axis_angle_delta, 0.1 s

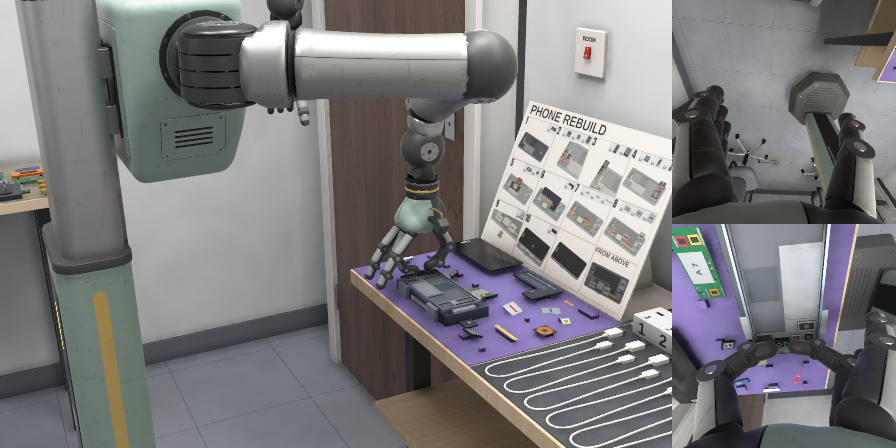R 446 -98 31, -3 0 -100, -100 1 3, 11, tips 0 -16 129, 23 91 138, 0 12 131, -23 91 137. L 379 349 254, 0 0 -100, 0 -100 0, 126, tips 0 76 145, 23 -74 147, 0 -74 147, -23 -74 147. Base. Camera -225 -1324 632, 36 87 -34, 92 -40 -4

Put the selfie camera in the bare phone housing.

right position: 0.0 0.0 -0.4; rotation: -0.74 -0.20 -0.64 0.6; gripper: 0.0; thumb: 0.0 0.3 -0.1; index: 0.0 0.1 0.0; middle: 0.0 -0.4 -0.2; ring: 0.0 0.0 0.0
left position: 0.0 0.0 0.0
base: 0.0 0.0 0.0
